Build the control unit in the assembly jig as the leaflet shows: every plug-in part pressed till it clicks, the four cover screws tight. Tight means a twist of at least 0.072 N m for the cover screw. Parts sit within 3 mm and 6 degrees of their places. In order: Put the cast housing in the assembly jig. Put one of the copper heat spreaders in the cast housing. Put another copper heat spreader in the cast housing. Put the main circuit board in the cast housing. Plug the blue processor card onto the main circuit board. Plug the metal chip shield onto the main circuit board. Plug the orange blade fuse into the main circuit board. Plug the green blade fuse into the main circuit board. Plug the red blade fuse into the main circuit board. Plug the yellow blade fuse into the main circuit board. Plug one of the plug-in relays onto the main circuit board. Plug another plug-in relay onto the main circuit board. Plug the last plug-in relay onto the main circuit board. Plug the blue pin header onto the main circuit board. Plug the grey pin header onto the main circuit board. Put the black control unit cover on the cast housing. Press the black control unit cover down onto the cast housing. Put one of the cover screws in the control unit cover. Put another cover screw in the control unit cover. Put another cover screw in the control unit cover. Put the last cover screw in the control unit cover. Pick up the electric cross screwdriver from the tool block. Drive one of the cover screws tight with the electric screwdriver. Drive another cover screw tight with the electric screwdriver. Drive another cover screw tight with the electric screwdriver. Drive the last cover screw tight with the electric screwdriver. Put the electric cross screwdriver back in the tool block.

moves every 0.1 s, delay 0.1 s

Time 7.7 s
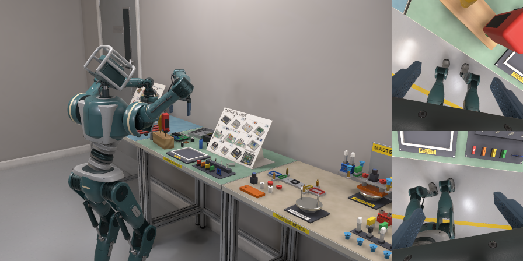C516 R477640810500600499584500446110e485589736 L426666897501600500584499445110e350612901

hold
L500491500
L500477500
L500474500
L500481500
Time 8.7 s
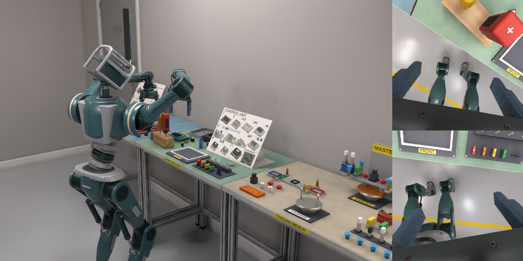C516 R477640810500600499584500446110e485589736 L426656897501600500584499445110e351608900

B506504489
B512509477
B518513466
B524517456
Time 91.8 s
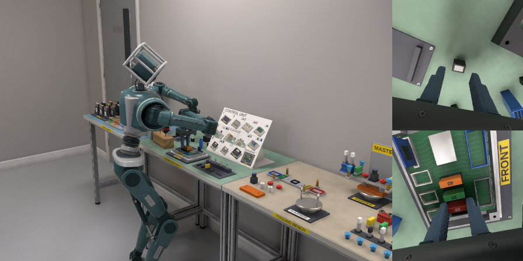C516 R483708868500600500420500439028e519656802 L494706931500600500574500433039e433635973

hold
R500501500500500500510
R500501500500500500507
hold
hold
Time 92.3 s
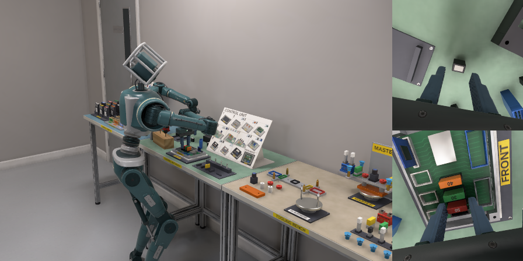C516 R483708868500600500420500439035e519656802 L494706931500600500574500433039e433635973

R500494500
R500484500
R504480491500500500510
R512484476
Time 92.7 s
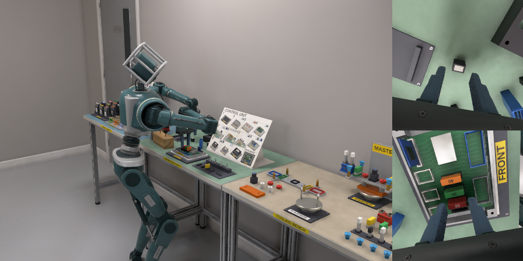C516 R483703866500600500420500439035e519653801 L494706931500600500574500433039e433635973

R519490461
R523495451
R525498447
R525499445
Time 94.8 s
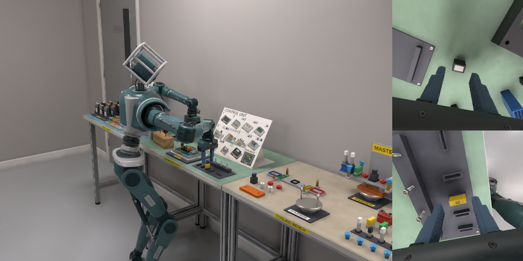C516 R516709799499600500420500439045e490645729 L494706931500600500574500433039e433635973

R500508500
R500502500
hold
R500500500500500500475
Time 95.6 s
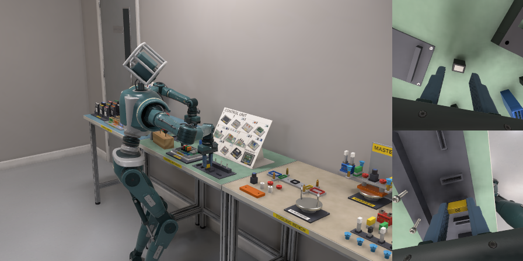C516 R516713799500600500420500440028e490645729 L494706931500600500574500433039e433635973

hold
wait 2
R500495500500500500490
R500490500
R500485500
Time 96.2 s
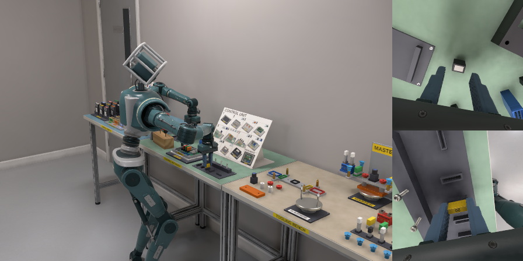C516 R516710799500600500420500440028e490645729 L494706931500600500574500433039e433635973

R499482502
R492482516e511496508
R484484533e524499518
R478487546500500500500
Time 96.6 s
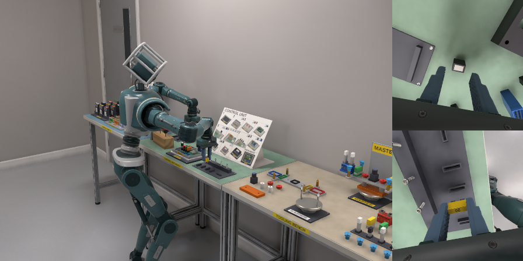C516 R512703806500600500420500440028e494644733 L494706931500600500574500433039e433635973

R474489554
R473489556
R473489556
R473490556
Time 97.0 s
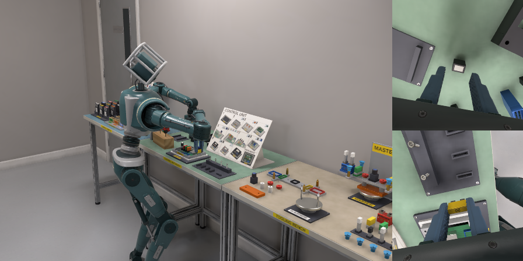C516 R500698829500600500420500439028e512647755 L494706931500600500574500433039e433635973

R473491556e527501567
R472493556e519500571
R472495556e511501572
R473499556e504503568
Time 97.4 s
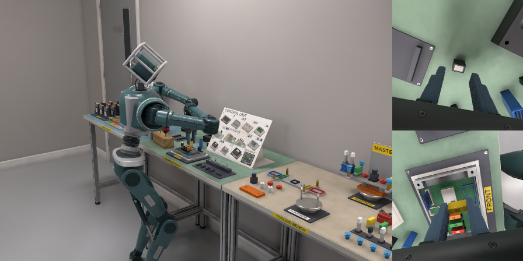C516 R488695853500600499420500440028e521648787 L494706931500600500574500433039e433635973

R475505553e497503563
R481512539
R489517523
R496518510
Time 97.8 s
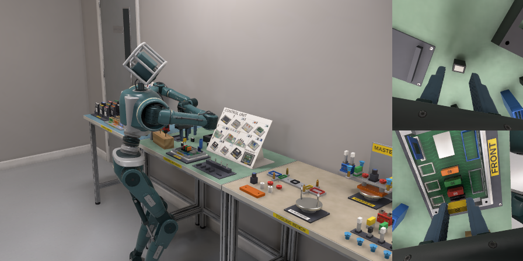C516 R480699871500600499420500440028e519650807 L494706931500600500574500433039e433635973

R499514503
R500508500
hold
hold
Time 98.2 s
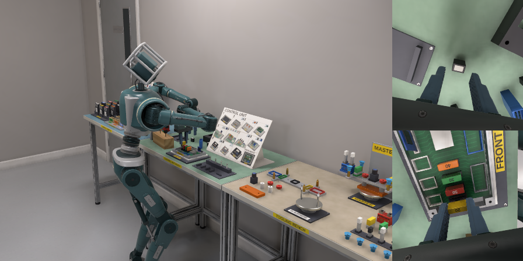C516 R480703871500600500420500440028e518653808 L494706931500600500574500433039e433635973

hold
R501501500
hold
R500503499
R500505499
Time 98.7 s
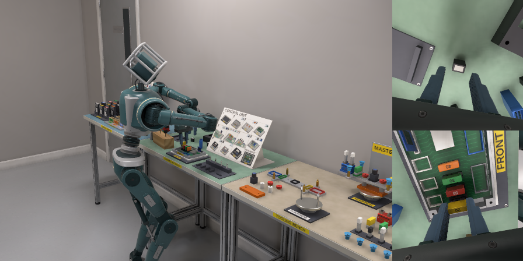C516 R480704871500600500420500440028e519653807 L494706931500600500574500433039e433635973

R500506500
R500506500
R500506500
R501506500
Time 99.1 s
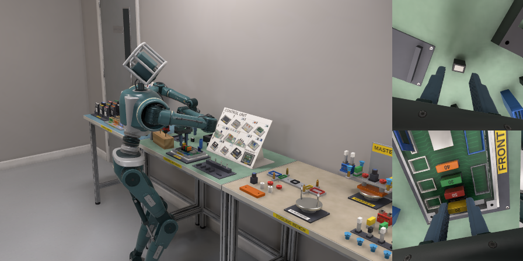C516 R480706871500600500420500439028e518654807 L494706931500600500574500433039e433635973

R500507500
R500508500
R501509500
R501510500
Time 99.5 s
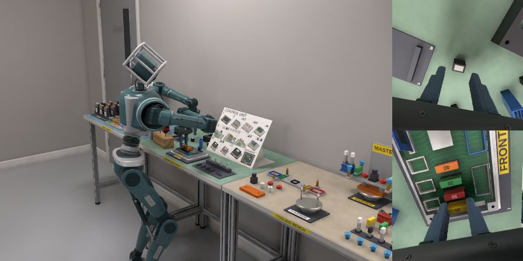C516 R480708871500600500420500439028e518655807 L494706931500600500574500433039e433635973

R501509500
hold
R501500500
hold
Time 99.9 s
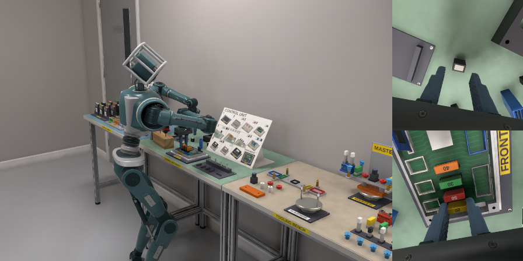C516 R480708871500600500420500439028e518655807 L494706931500600500574500433039e433635973

hold
hold
hold
hold
L501513500
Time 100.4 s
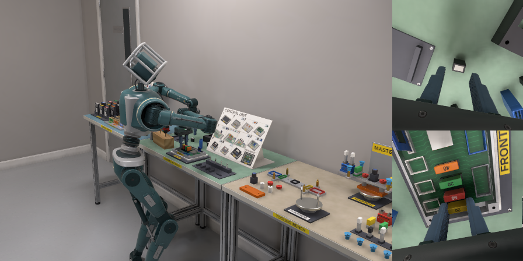C516 R480708871500600500420500440028e518655807 L494706931500600500574500433039e433635973

L502524499
L501524499
L501517500
L500509500
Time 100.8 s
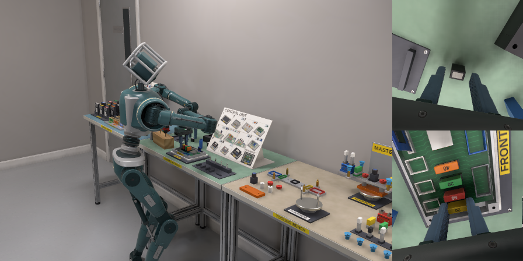C516 R480708871500600500420500440028e518655807 L494714931500600500575500433039e435639973

hold
hold
R500501500500500500510 L500500500500500500474
R500501500500500500507
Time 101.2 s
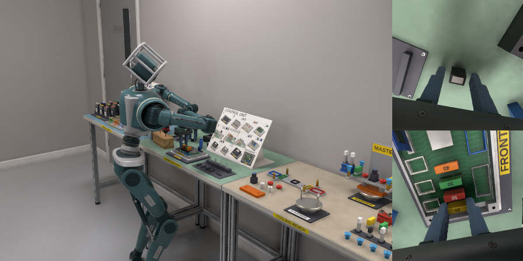C516 R480708871500600500420500440028e518655807 L494716931500600500574500433039e435639973

R500500500
hold
hold
hold
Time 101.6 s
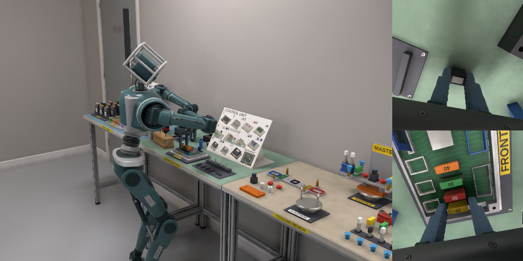C516 R480708871500600500420500440035e518655807 L494716931500600500574500433022e435639973

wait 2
R499490500
R502479499500500500525
R517476494
R535479487 L500499500
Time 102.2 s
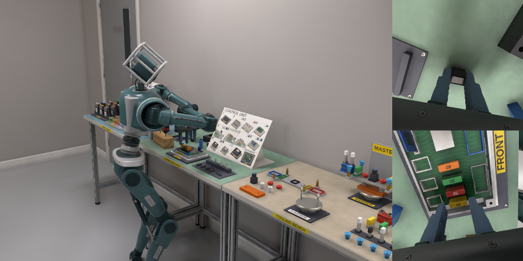C516 R483701870500600500420500439044e519651805 L494716931500600500574500433022e435639973

R549481481 L501494499500500499500
R555482479 L501488497500501499500
R557482478 L501486489500509500500
R558483478 L502486477500519500500
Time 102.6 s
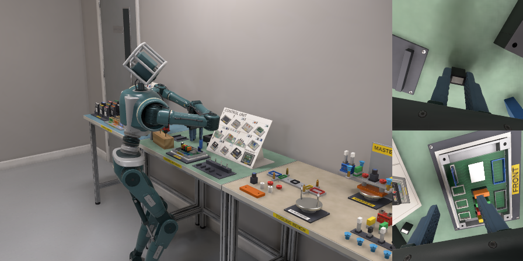C516 R506693862500600500420500439060e521645789 L495712929501600499571499429022e436638973

R559483477 L504486460500532500500
R559484477 L505487446500542500500e537491481
R559483478 L505488438500546500500
R555484479500500499500 L505489437500546500500
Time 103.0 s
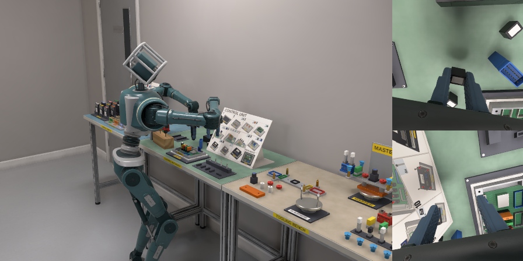C516 R532685852499600500420500439060e521640779 L497706907501600500520499402022e450635965

R537492486 L505490436500546500500
R518501493 L505492436500546500500
R507503498 L506494437500546500500
L505496440500545500500
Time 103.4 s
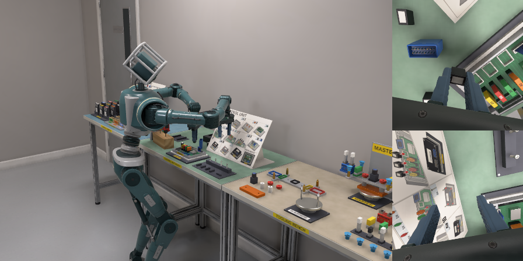C516 R543683848500600501420500439060e520639777 L499702879501600500451500413022e469634947

L503501453499537500500
L502506468499526500500
L502510484499514499500e507503487
L501511495
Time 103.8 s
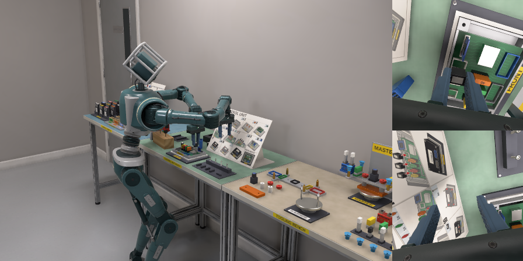C516 R543683848500600500420500439060e520639777 L500704864500600499421500439022e477635936

L500507501500500500500
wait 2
L500500500
hold
L500501500
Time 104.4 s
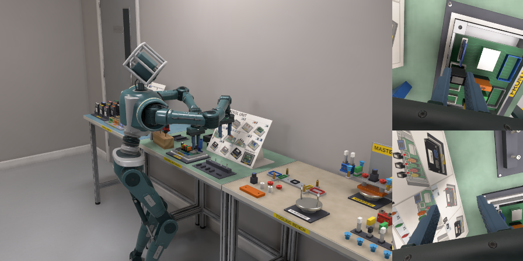C516 R543683848500600500420500439060e520639777 L500706864501600499420500440022e477636934

L500503500
L500505501
L500505501
L500505500
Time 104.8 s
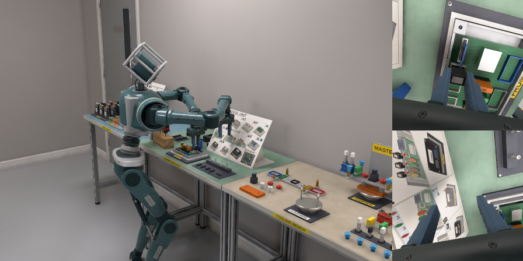C516 R542683848500600500420500439060e520639777 L500708864501600499420500440022e477637934

L500506500
L500507500
L500508500
L500510500
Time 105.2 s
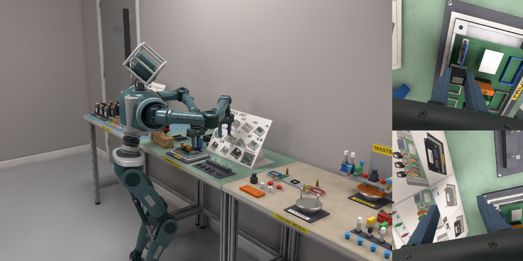C516 R542683848500600500420501439060e520639777 L500709864501600499420500440022e477638934

L500511500
L500512500
L501500500
L500500500
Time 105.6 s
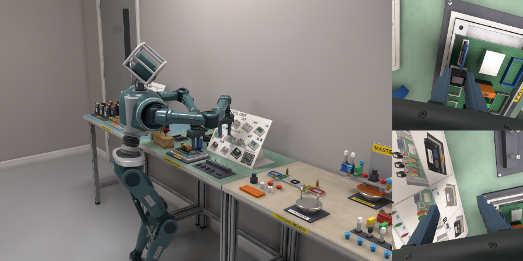C516 R542683848500600500420500439060e520639777 L500710864501600499420500440022e477638934

hold
hold
hold
hold
L500501500500500500510
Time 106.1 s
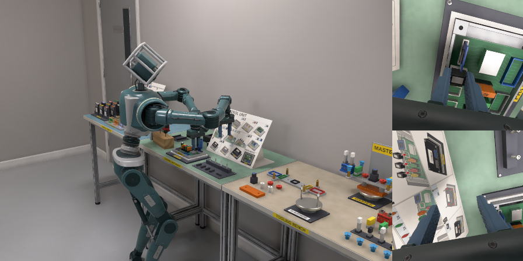C516 R543683848500600500420500439060e520639777 L500710864501600499420500440022e477638934

L500501500500500500507
hold
hold
L500498500
L500490500
